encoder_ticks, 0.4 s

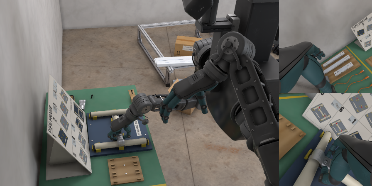R joints -13 17 -14 126 -1 -74 18, 425 -206 788, 1 -5 -100, 100 4 1, 15, tips 16 26 106, 17 67 108, 6 45 63, -10 43 56. L joints 120 71 -56 135 108 -110 66, 293 245 1296, 0 0 -100, -100 0 0, 96, tips 15 12 123, 21 -106 124, 4 -106 125, -13 -107 122. Torso joints 338. Base. Camera 544 908 1848, -15 -80 -58, -99 17 2
1901,2241,1892,3481,2035,1206,2257,15,16,26,106,17,67,108,6,45,63,-10,43,56,3410,2860,1414,3584,3281,791,2803,96,15,12,123,21,-106,124,4,-106,125,-13,-107,122,338,0,0,2048

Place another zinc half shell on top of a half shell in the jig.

1900,2240,1890,3476,2033,1213,2258,0,15,27,105,18,61,105,6,45,63,-10,43,56,3410,2860,1414,3584,3281,791,2803,96,15,12,123,21,-106,124,4,-106,125,-13,-107,122,338,0,0,2048
